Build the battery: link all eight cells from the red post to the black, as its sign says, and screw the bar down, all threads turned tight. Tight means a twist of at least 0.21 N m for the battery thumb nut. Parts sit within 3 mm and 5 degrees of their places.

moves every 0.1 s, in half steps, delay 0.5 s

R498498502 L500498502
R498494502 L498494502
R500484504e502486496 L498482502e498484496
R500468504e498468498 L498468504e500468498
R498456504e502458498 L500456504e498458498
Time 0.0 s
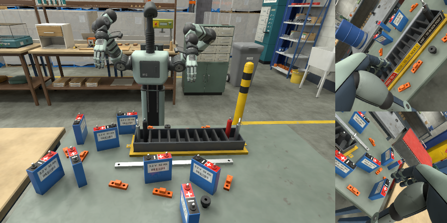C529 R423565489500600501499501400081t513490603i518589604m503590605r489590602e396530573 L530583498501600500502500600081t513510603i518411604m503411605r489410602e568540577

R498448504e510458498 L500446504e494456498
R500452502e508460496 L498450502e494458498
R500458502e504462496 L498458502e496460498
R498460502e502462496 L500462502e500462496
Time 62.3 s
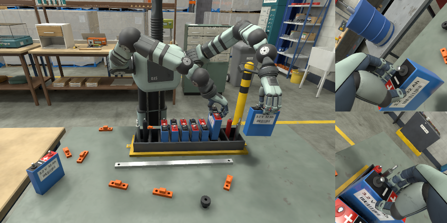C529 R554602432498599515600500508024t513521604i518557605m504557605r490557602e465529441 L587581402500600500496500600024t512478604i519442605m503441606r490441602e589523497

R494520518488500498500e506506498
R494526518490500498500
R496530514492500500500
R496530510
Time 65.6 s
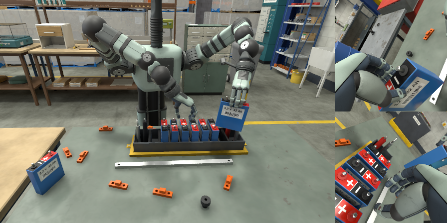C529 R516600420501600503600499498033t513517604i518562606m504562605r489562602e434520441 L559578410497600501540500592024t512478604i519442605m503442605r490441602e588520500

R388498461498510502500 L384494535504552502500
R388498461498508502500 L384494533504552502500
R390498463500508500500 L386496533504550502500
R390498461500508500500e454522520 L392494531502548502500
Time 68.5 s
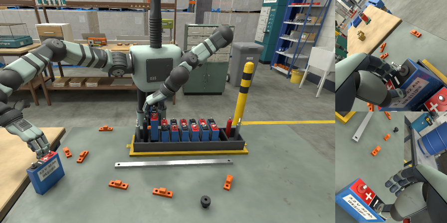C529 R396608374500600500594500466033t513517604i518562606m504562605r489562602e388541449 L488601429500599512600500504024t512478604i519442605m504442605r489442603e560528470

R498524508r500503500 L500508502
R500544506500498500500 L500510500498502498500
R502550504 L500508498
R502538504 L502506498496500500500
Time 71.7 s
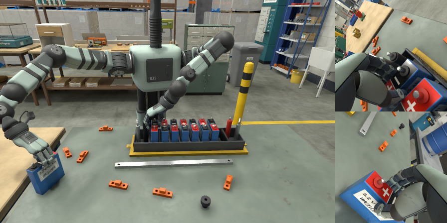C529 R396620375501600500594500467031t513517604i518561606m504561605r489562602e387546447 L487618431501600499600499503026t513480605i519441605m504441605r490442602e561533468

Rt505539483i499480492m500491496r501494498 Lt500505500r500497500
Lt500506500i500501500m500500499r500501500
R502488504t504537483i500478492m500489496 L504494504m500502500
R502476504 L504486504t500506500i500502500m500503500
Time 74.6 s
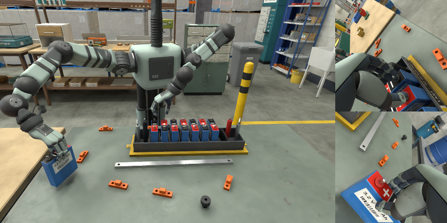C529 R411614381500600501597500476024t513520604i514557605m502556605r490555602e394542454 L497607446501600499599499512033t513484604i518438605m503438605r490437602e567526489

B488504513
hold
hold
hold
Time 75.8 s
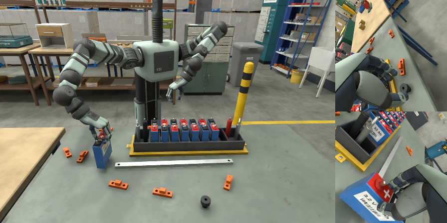C529 R439613400500600500600500494024t509520604i514556605m504557605r489557603e410542469 L511606480502600499595499530033t513484604i518438605m503438605r490437602e572527538

R552440522500498500500 L564484529500470502500
R574424527 L588480535498458502500
R590412529502498500500 L594480533498454502500
R596410527502498500500 L584482529500458502500
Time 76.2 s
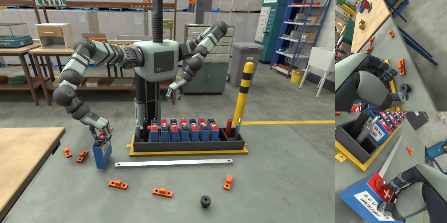C529 R439614400500600501600500494024t509520604i514556605m504557605r489557603e411543469 L512607479502600499595499531033t513484604i518438605m503438605r490437602e572527538

R596412527502498500500 L556488522502472500500
R596418527502498500500 L528494512502486500500
R594434527504498500500 L510498506500494500500
R598450527504496498500
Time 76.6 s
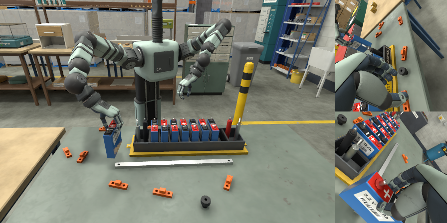C529 R452601404500600501600500495024t510520604i514556605m503557605r489557603e413535471 L527603485501600499584500554033t513484604i518438605m503438605r490437602e581524550

R600470527t505537483r500494498 L502498504
R600486529500498500500
R598492529502498500500
R596492527502496500500
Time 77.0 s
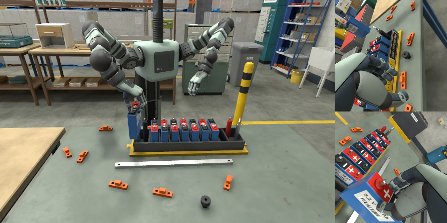C529 R474584409500600503600501496024t510520604i514556605m503557605r489557603e420525473 L538601488500600500572500569033t513484604i518438605m503438605r490437602e587523561

R598494527502496500500
R598494529
R598494529502498498500i503477491m500490496r501496499
R598492529502498498500
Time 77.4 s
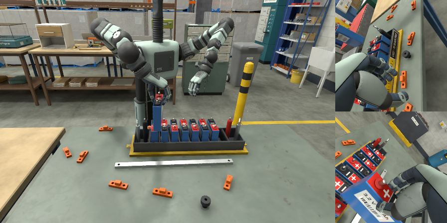C529 R496579415500600505600500499024t511520604i514556605m503557605r488556602e431522472 L538601488500600500572500569033t513484604i518438605m503438605r490437602e588523561

R598494529502498500500i501479492
R596494527502498500500t505537483i495485495r500494498
R596494527502498500500i494487496
R596492527502498500500t506538482i496484494
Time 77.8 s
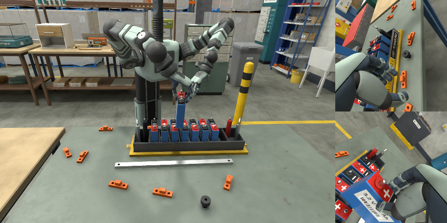C529 R518579420499600508600501501024t511520604i515556605m503557605r488556602e444523470 L538601488500600500572500569033t513484604i518438605m503438605r490437602e588523561

R594492527502496498500i497481493
R586494525
R568494521500500500500
R546494518500500500500t506537483i498479492r501495499
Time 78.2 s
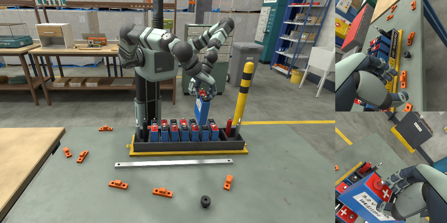C529 R540579426499599510600501503024t510520604i521556606m503557605r488557603e461527470 L538601488500600500572500569033t513484604i518438605m503438605r490437602e588523561

R522502512
R502516508
R492538504
R488558504 L494498502
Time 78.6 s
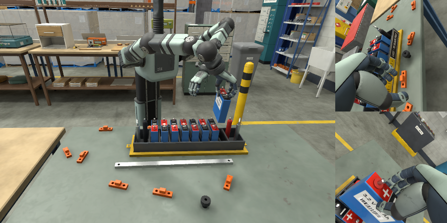C529 R561579431499599512600500505024t511521604i519557606m502557605r488557602e481536473 L538601488500600500572500569033t513484604i518438605m503438605r490437602e588523561

R490568504
R494564502
R496546504
R496524506
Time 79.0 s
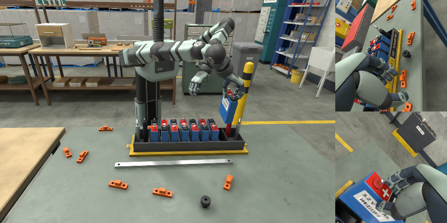C529 R567583432499599512600501505024t512520604i521557606m502557605r488557602e491546477 L538601489500600500572500569033t513484604i518438605m503438605r490437602e588523561

R494504506t506537482r501494498
R494496504
hold
hold
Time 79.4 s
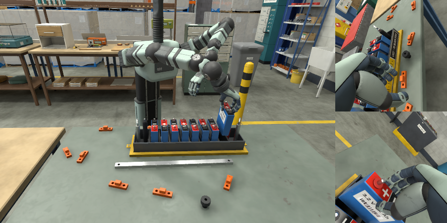C529 R566598432499599512600500505024t512520604i521557606m502557605r488557603e487546473 L538601488500600500572500569033t513484604i518438605m503438605r490437602e588523561

hold
hold
R492494506 L496498502
R490494506 L496498500
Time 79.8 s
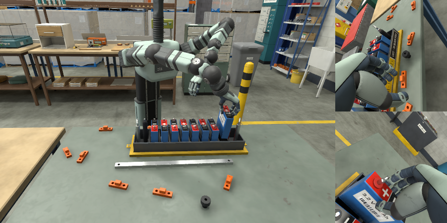C529 R566601432499599512600500505024t512520604i521557606m503557605r488557602e486547472 L538601489500600500572500569033t513484604i518438605m503438605r490437602e588523561

R490492504 L496498500
Ri496478491
hold
hold
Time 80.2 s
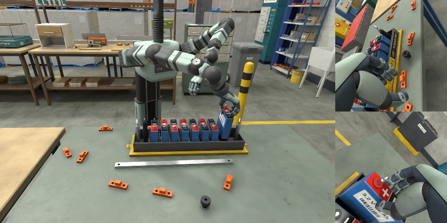C529 R566601432499599512600500505024t513520604i521557606m503557605r488557602e486548472 L538601488500600500572500569033t513484604i518438605m503438605r490437602e588523561

R492500506502496496500
R490504506504494492500
R490508504
R494508500
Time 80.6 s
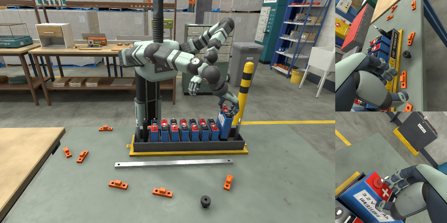C529 R565601432499599512600500505024t513520604i522557606m503557605r488557602e485547472 L538601488500600500572500569033t513484604i518438605m503438605r490437602e587523561

R496508498498498500500
R498506498494498500500
R498508506490500498500
R494512518488500498500
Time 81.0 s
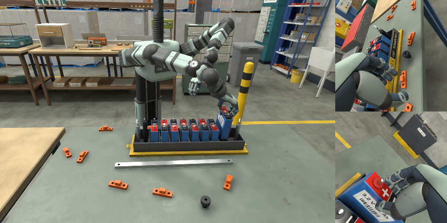C529 R565603432502599514600497507024t513520604i522557606m503557605r488557602e483548470 L538601488500600500572500569033t513484604i518438605m503438605r490437602e587523561

R492520522488500498500t506537482i495477491m501489496r501494498
R492526518488500500500
R496530514492500500500
R498530508 L498500502
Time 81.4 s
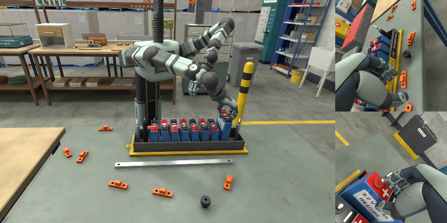C529 R565606431502599511600497508024t513520604i522557606m503557605r488557602e484550470 L538601488500600500572500569033t513484604i518438605m503438605r490437602e587523561

R496526506
R496516504
R496506504
hold
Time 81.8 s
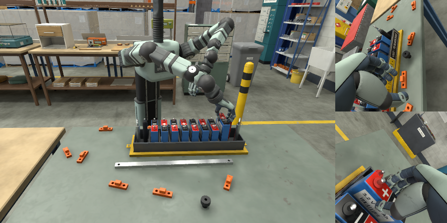C529 R564612435503600502600497509024t513520604i520557606m503557605r489556602e480545469 L538601488500600500572500569033t513484604i518438605m503438605r490437602e587523561

R496494504
hold
R496496504t504529489i498482494m501492497r501496499
Rt501511497i499494498m500497499r500499500
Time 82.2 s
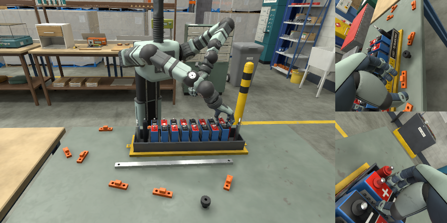C529 R564618435503600502600497509024t513520604i520557606m503557605r489556602e481547469 L538602488500600500572500569033t513484604i518438605m503438605r490437602e587523561

R496494504500502500500t500499500i500501500m500501500r500501500
hold
Rm500501500r500501500
Rt500499500i500501500r500501500
R496498502t501497500i500502500m500503500r500503500
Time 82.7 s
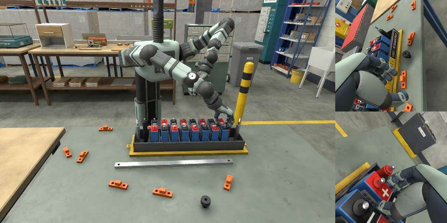C529 R565618435503600502600496509024t513520604i520557606m503557605r489556602e481548469 L538601488500600500572500569033t513484604i518438605m503438605r490437602e587523561

R496486502t501495500i499505500m500505500r500506500
R496468502i499503500r501504500
R496446502t500497500m500502500r501501500
R496434504t499500500i499499499m500499499
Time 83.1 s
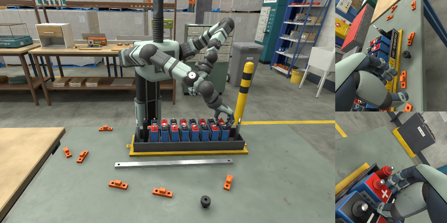C529 R565617435503600502600496508028t513518604i520559606m503559606r489558602e481547469 L538601488500600500572500569033t513484604i518438605m503438605r490437602e587523561

R496446504t499502500
R496468502
R498484500t500502500
hold
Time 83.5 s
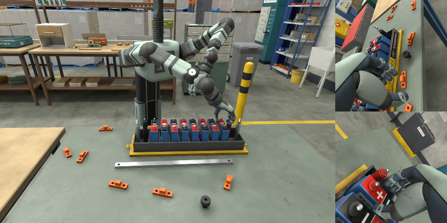C529 R564613435503600502600497508036t513514604i519563606m503563606r489563602e480546469 L538601488500600500572500569033t513484604i518438605m503438605r490437602e587523561

hold
hold
hold
hold
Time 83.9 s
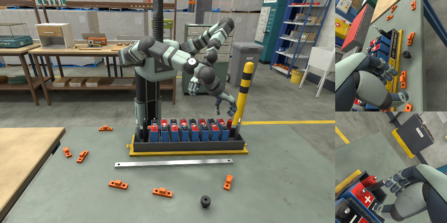C529 R564603435503600502600497508034t513516604i518562605m503562605r490562602e479540471 L538601488500600500572500569033t513484604i518438605m503438605r490437602e587523561

hold
R500500500
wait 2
L498498502
hold
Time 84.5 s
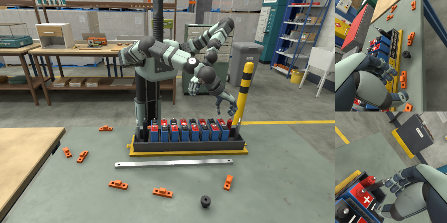C529 R564603435503600502600497508033t513517604i518562605m503562605r490562602e479540471 L538601488500600500572500569033t513484604i518438605m503438605r490437602e587523561

Li500498500
Lt500506501i500492501m500495501r500505498
Lt500516501i501482501m501486501r500517489
Lt500523500i501480500m501478501r501526473
Lt500521498i502481498m502478499r502523461
Lm501485499r502512468
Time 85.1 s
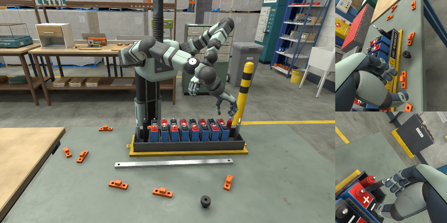C529 R565603435503600502600497508033t513517604i518562605m503562605r490562602e480540471 L538601488500600500572500569033t513484604i518438605m503438605r490437602e587523561

hold
Lr501501494
Lr500500496
Lr500499497
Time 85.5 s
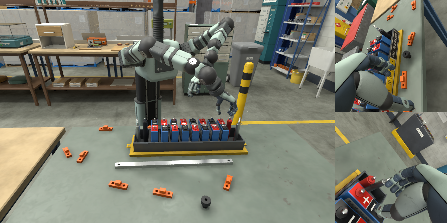C529 R565603435503600502600497508033t513517604i518562605m503562605r490562602e480540471 L538601488500600500572500569069t513502605i519419606m504421607r491460584e587523561

hold
Ri500501500
Rt500495501i500507502m501503501r500497499
Rt500485501i501514502m501512502r501482489
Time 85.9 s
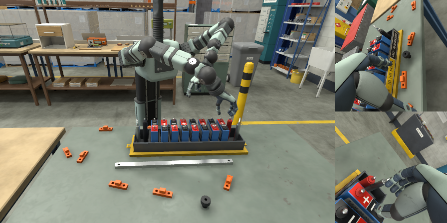C529 R565603435503600502600497508033t513517604i518562605m503562605r490562602e480540471 L538601488500600500572500569081t513510603i520411604m505411606r492467558e587523561

Rt500477500i501522500m502521502r502472472
Rt500478498i502520498m502523500r502477463
Rm501516498r501490466
Rr501498483
Rm500503499r500500492
